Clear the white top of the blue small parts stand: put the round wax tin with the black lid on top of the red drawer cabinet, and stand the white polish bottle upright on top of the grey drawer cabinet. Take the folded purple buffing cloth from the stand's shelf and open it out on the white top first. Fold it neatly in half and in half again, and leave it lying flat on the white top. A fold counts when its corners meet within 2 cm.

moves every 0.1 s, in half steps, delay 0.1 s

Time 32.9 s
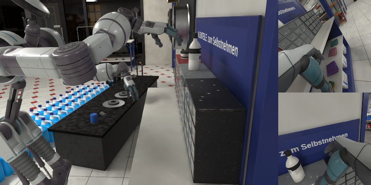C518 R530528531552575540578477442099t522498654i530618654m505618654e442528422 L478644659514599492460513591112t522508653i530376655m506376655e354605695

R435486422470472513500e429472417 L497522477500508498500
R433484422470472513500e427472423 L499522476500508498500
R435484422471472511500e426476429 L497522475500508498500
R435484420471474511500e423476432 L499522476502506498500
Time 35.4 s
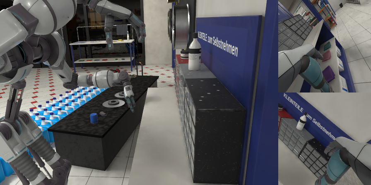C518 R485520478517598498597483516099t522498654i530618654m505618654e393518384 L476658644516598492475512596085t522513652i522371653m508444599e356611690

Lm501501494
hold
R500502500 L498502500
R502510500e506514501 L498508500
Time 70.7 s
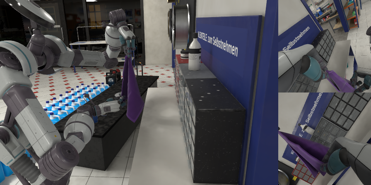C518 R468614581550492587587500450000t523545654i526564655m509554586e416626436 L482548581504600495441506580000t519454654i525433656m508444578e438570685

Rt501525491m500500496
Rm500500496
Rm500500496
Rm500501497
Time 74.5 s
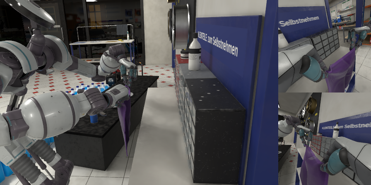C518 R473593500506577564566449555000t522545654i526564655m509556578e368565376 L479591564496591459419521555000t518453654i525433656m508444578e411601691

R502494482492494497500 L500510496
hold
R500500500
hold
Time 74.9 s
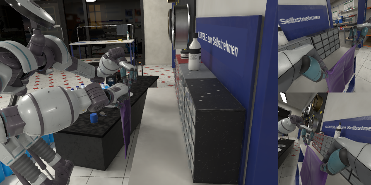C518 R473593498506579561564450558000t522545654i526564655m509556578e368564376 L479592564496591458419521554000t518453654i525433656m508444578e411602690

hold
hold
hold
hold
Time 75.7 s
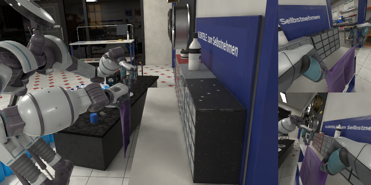C518 R473593498506579561564450558000t522545654i526564655m509556578e368564376 L479592564496591458419521554000t518453654i525433656m508444578e411602690

hold
hold
hold
hold
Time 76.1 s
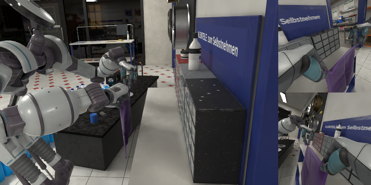C518 R473593498506579561564450558000t522545654i526564655m509556578e368564376 L479592564496591458419521554000t518453654i525433656m508444578e411602690

hold
hold
hold
hold
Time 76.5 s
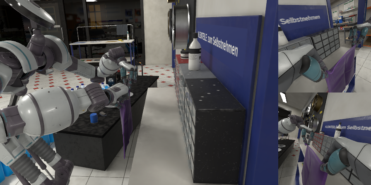C518 R473593498506579561564450558000t522545654i526564655m509556578e368564376 L479592564496591458419521554000t518453654i525433656m508444578e411602690

hold
hold
hold
hold
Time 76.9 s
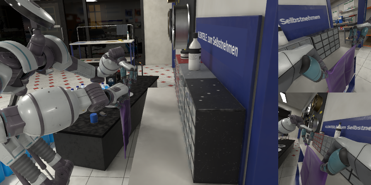C518 R473593498506579561564450558000t522545654i526564655m509556578e368564376 L479592564496591458419521554000t518453654i525433656m508444578e411602690

hold
hold
hold
hold
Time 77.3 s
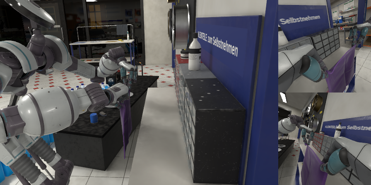C518 R473593498506579561564450558000t522545654i526564655m509556578e368564376 L479592564496591458419521554000t518453654i525433656m508444578e411602690

hold
hold
R502524498 L504522500
R506550499498500498500 L508546501500500502500
R510578499 L512574499
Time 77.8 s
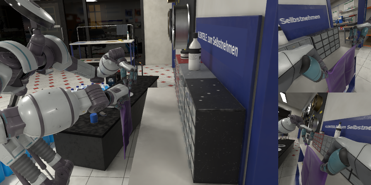C518 R473597498506579561564450559000t522545654i526564655m509556578e368566377 L480597564496591458418521554000t518453654i525433656m508444578e409603690

R516588500 L516582500498498500500
R525594497500506502500 L520590498498496500500
R535588496501512506500e519532510 L528586499498492502500
R549574496501522510500 L545576497498486502500
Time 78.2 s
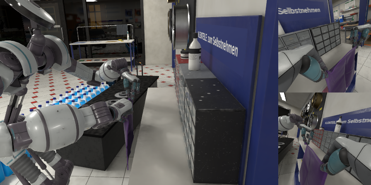C518 R478615498507579561567451556000t522545654i526564655m509556578e371574379 L484613563496590457417521552000t518453654i525433656m508444578e403610689

R559562493501530512500 L557566497496482502500
R557542495501530512500 L561550495494480501500
R551528494501528510500 L557536495494480501500
R545518495501526510500 L553526496494480501500
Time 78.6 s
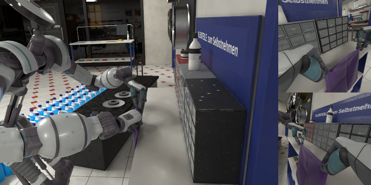C518 R491626497512579560581457540000t522545654i526564655m509556578e378574380 L497625562500588453410521539000t518453654i525433656m508444578e403618682

R543516493501524510500 L551522496496480502500
R541516495501524510500 L551522496496482502500
R541518495501522508500 L551520494496482502500
R553520494501526510500 L557522495494480501500
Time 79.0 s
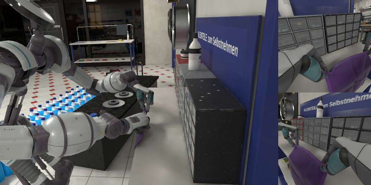C518 R498629496515579559588463528000t522545654i526564655m509556578e383575382 L506629561504587451406520528000t518453654i525433656m508444578e405624675

R567522492501532512500 L569524494494476501500
R580524491503536512500 L577526493494474501500
R584524490503536510500 L581524494494476503500
R584522490503534508500 L579520493492478501500
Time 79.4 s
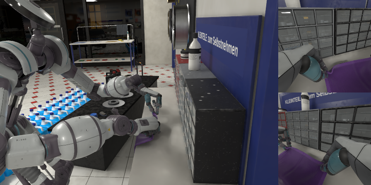C518 R513634495521580556595470507000t522545654i526564655m509556578e388590389 L521634560510585448402519512000t518452654i525433656m508444578e409631664

R584518492501532508500 L579516493492478501500
R583516494501530506500 L577518493494478501500
R583516494501528506500 L579516493494478501500
R575518495501526506500 L571514492494480501500
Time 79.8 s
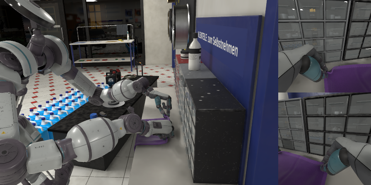C518 R530637493527580553596476487000t522545654i526564655m509556578e396602399 L537637559516582445402517497000t517452653i525433656m508444578e415636653

R563512495500522504500 L557512493496484502500
R539506497500514502500 L535506496498488500500
L514502500
R502500498498502500500
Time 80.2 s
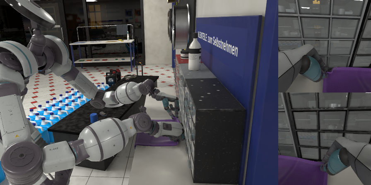C518 R539639492530581550595478477000t522545654i526564655m509556578e402607405 L546639558520581445402516488000t517452653i525433656m508444578e418638646

hold
R500500502
hold
hold
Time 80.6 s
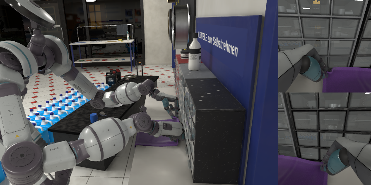C518 R539639492531581550595478477000t522545654i526564655m509556578e402607405 L546639558521581445402517488000t517452653i525433656m508444578e418638645

hold
hold
hold
hold
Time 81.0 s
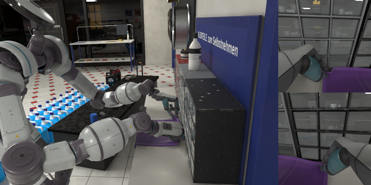C518 R539639492531581550595478477000t522545654i526564655m509556578e402607405 L546639558521581445402517488000t517452653i525433656m508444578e418638645

hold
hold
hold
hold
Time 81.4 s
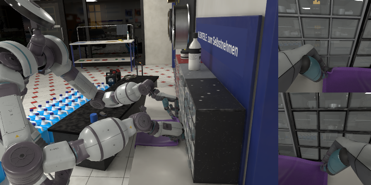C518 R539639492531581550595478477000t522545654i526564655m509556578e402607405 L546639558521581445402517488000t517452653i525433656m508444578e418638645

hold
hold
hold
hold
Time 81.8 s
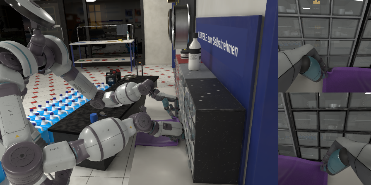C518 R539639492531581550595478477000t522545654i526564655m509556578e402607405 L546639558521581445402517488000t517452653i525433656m508444578e418638645

hold
hold
hold
hold
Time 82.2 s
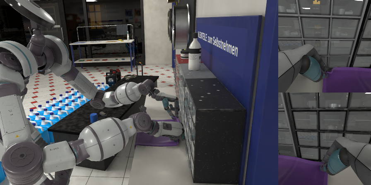C518 R539639492531581550595478477000t522545654i526564655m509556578e402607405 L546639558521581445402517488000t517452653i525433656m508444578e418638645

hold
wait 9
Rt502524491
Rt501515494i502487494m500499503 Lt505486495i502516494m500501503
Rt500498498i498507500m500499507 Lt504504499i499496499m500501507
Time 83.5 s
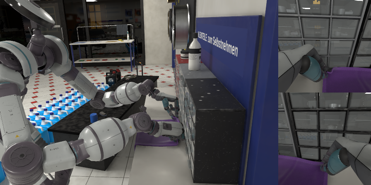C518 R539639492531581550595478477000t522545654i526564655m509556578e402607405 L546639558521581445402517488000t517452653i525433656m508444578e418638645

Rt499486500i496522501m500497511 Lt504517500i497482500m500502511
R500498500t499483500i496522499m500499511 Lt505519500i497477500m500500508
Rt500485501i497520499 Lt502517500i497477499m500499505
Rt500494500i497519499 L506504501t500507500i497478499m500500503
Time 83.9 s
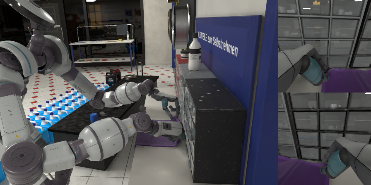C518 R538638492531581550595478477011t521533653i524575653m509554590e401607405 L545638558521581445402517488012t521468653i524426654m508445589e418638646

Ri497519501m500501502 Lt500501500i497478500m500500503
Ri497520502m500500501 Lt500498500i497477502
Ri497522503 Li496475503m500500502
Ri496523503 Li496474503
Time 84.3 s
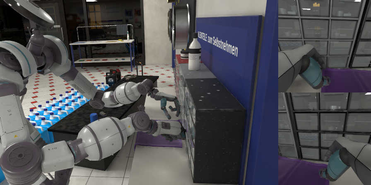C518 R537638492531581550595478477017t521529653i524579651m509554593e401607405 L544638557521581445402517488017t521471653i524422651m509445592e418638646

Ri496523503 L514508502i496473503
Ri496524503 Li496472503
Ri496525503 Li496471503
R515504494i496526503 L516504504i496470503
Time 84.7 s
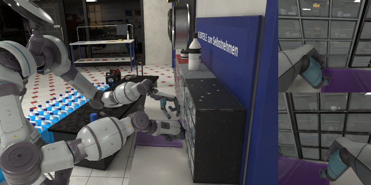C518 R537638493531581550595477477018t521529653i523581653m509554593e401607405 L544638557521581445402518488017t522470653i524420652m509445593e417638646

R509488489i496526502e503482490 L511488511500502502500i496469503
R502472484500498502500i496527502e498470480 L504472517502504502500i496469502
R494464483496490500500e496456469 L498466518504512498500i496471501
R487472488490478497500 L490470513509524495500i497475500
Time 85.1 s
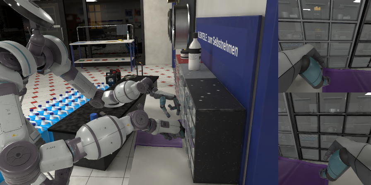C518 R536634491530581550595478478023t521529653i522591656m509554593e400603402 L542635559520581445402517490023t522470653i522409655m509445593e418636650

R486476496488470497500i498515499 L491472509511532493500i498482500e519450557
R488476503486466496500i499505499 L490474501511536491500i499492499e524446553
R485482506486464496500i500501499 L486478496513538491500i500498499
R485492506486464496500i500496499 L486488496515540492500i501503499
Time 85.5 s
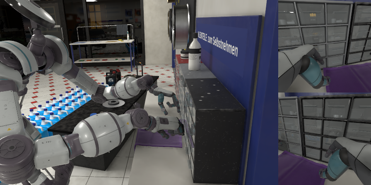C518 R532630491524584548596473499030t521529653i520605656m509554593e401592396 L539631560514584447403523511031t522470653i520393656m509445593e420627659

R485500504486464496500i501487500 L486498496513540493500i502512500
R485498506486464496500i502485499 L484498496513538493500i502517499
R483496508486464496500i502488499 L480496496511536491500i502515499
R481494508487466494500i501493499 L479494493511538491500i501510499
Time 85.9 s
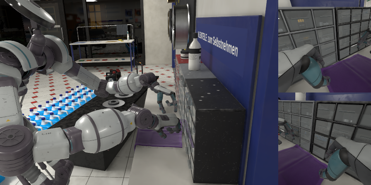C518 R529630492515588544593472525023t521529653i522591655m509554593e404584394 L535630560505588453411525538024t521470653i522407655m509445593e424620665

R483496506487466494500 L481496494511538493500
R483498508486466496500 L483496494513536493500
R485496508486466496500e517490506 L482498496513536493500
R483496510486466496500e517490506 L483496494513536491500
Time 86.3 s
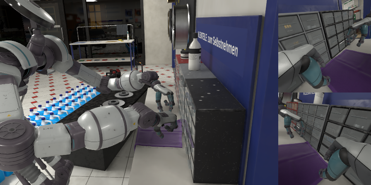C518 R525630494509592538583472549020t521529653i522587654m509554593e406581394 L531630559500592460425526561020t521470653i522413654m509445593e428615667

R481496510486464496500 L482494496511536491500
R481496510486464496500 L481496494511536493500
R483498508486466496500 L481496494513536493500
R483498508486466496500 L481496494513536493500
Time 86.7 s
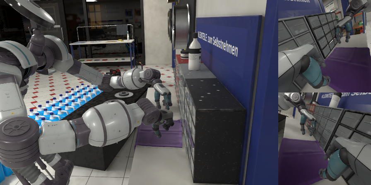C518 R520629495503595530565475572020t521529653i522587654m509554593e409581396 L527629558496595470447524581020t521470653i522413654m509445593e433611666

R483498510486466496500 L481496494513536491500
R483496510487466494500 L481498494513536493500
R483496510487466494500 L481496494513536493500
R483498508486466496500e525488513 L481496494513536493500
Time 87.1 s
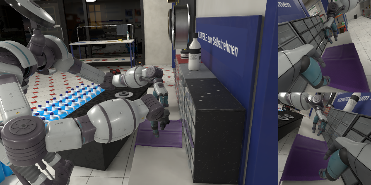C518 R517629497501598521545481587020t521529653i522587654m509554593e413581399 L523629557496598480470518594020t521470653i522413654m509445593e438608663

R481498510486466496500 L479498493513536491500
R480498512486468496500 L481496494513536491500
R483498510486468496500 L480498496511534493500
R485498508488472497500 L482496496511532493500
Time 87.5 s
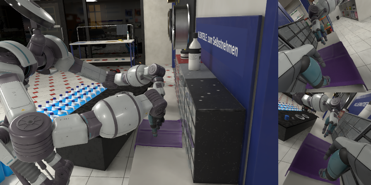C518 R513629498501599512523488597020t521529653i522587654m509554593e418579401 L519628557498599489496511599020t521470653i522413654m509445593e442605660

R487500507490476499500 L486500496509526495500
R489500505492482499500 L489502495506518497500
R496500503494490499500 L494502497504510498500
R498500502498496500500
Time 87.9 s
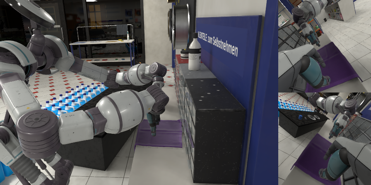C518 R511629499501600507511493599020t521529653i522587654m509554593e421578403 L516629556500600493509507599020t521470653i522413654m509445593e444604658

hold
hold
hold
R500516504500504500500 L502516496500502500500
R497534510500506500500 L505532495500504500500
